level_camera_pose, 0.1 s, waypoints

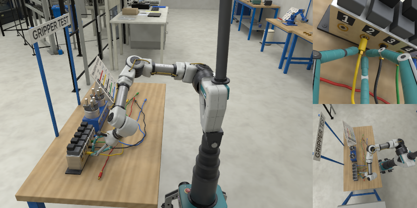R -321 858 992, -67 71 19, 22 -6 97, 13, tips 0 -22 199, 7 4 200, -7 4 200. Base. Camera 917, 1 49 87, 100 -1 0
R420714498433571519522494597013t500500500i500500500m500500500 B500500500

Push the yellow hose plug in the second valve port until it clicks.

R421715497428567518519493598003t500504499i493496497m507496497 B500501500
